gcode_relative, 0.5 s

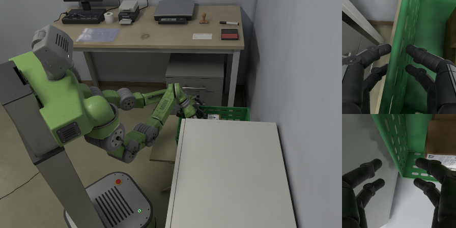R 623 -137 655, 25 -61 -75, 80 57 -20, 50, tips 18 -33 147, 18 33 147, -18 33 147, -18 -33 147. L 782 57 547, 61 -25 -75, -57 -80 -20, 20, tips 18 17 147, 18 -19 147, -18 -19 147, -18 19 147. Camera -95 -912 1746, 40 61 -68, 80 -60 -7

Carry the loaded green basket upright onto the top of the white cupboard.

T1 G91 G1 X0.0 Y0.0 Z0.0 A0.0 B0.0 C0.0 S50.3
T2 G91 G1 X1.4 Y-1.2 Z-3.8 A0.0 B0.0 C0.0 S0.1
T2 M100 (thumb) 0.0 -7.5 0.0
T2 M100 (index) 0.0 8.5 0.1
T2 M100 (middle) 0.0 8.5 0.1
T2 M100 (ring) 0.0 -8.5 0.1
